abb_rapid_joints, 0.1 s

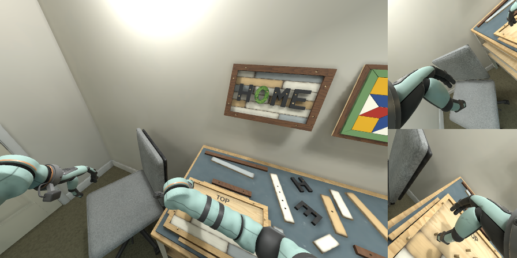R joints 47 4 -50 94 49 -136 129, 457 32 74, 1 0 -100, 94 -33 0, 57, tips 12 5 105, 17 74 106, 3 74 106. L joints 5 72 10 127 91 -89 50, 411 369 206, 0 0 -100, -98 17 0, 42, tips 13 -12 105, 18 -67 105, 4 -67 105. Torso joints 272. Base. Head 0 27. Camera 136 3 621, 84 0 -54, 0 -100 0
T_ROB_R: MoveAbsJ [46.6,4.1,-50.5,94.3,48.9,-136.3,129.1], vmax, fine, tool0;
T_ROB_R: g_MoveTo 56.7;
T_ROB_R: Set_thumb [12.3,4.9,104.6];
T_ROB_R: Set_index [17.3,74.4,105.8];
T_ROB_R: Set_middle [3.2,74.1,105.6];
T_ROB_L: MoveAbsJ [5.0,71.8,10.4,126.5,91.4,-88.8,50.3], vmax, fine, tool0;
T_ROB_L: g_MoveTo 42.0;
T_ROB_L: Set_thumb [12.7,-11.9,104.5];
T_ROB_L: Set_index [17.5,-66.5,104.9];
T_ROB_L: Set_middle [3.6,-66.6,105.0];
Set_torso [272.1];
Set_base [0.0,0.0,0.0];
Set_head [-0.1,27.2];

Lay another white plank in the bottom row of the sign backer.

T_ROB_R: MoveAbsJ [40.9,13.7,-49.5,107.2,50.9,-136.0,124.2], vmax, fine, tool0;
T_ROB_R: g_MoveTo 57.8;
T_ROB_R: Set_thumb [12.4,4.2,104.5];
T_ROB_R: Set_index [17.2,74.8,105.8];
T_ROB_R: Set_middle [3.3,74.6,105.6];
T_ROB_L: MoveAbsJ [4.8,71.7,10.6,126.5,91.3,-88.8,50.2], vmax, fine, tool0;
T_ROB_L: g_MoveTo 42.1;
T_ROB_L: Set_thumb [12.6,-12.1,104.5];
T_ROB_L: Set_index [17.5,-66.6,104.8];
T_ROB_L: Set_middle [3.6,-66.4,105.0];
Set_head [0.0,27.3];
